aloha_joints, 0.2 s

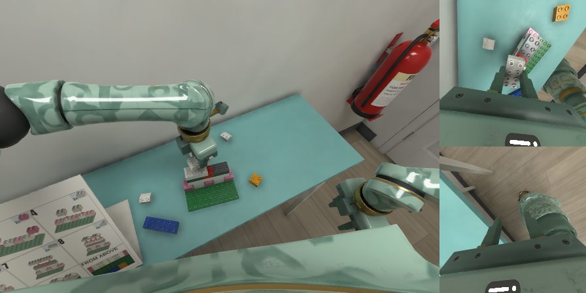R joints 58 87 -107 138 -155 70 -42, 202 -343 71, 1 1 -100, -100 3 -1, 48. L joints 82 13 -99 99 105 -97 51, 390 3 142, 1 1 -100, -91 -41 -1, 30. Torso joints 397. Base. Head -9 57. Camera 116 -11 620, 53 -8 -84, -15 -99 0
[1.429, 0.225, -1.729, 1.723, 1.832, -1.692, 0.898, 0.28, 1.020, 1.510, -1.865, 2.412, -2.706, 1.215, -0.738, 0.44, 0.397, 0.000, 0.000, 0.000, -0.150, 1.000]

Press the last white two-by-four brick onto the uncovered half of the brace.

[1.407, 0.137, -1.716, 1.659, 1.827, -1.706, 0.737, 0.19, 1.020, 1.510, -1.865, 2.412, -2.706, 1.214, -0.738, 0.44, 0.397, 0.000, 0.000, 0.000, -0.151, 0.999]
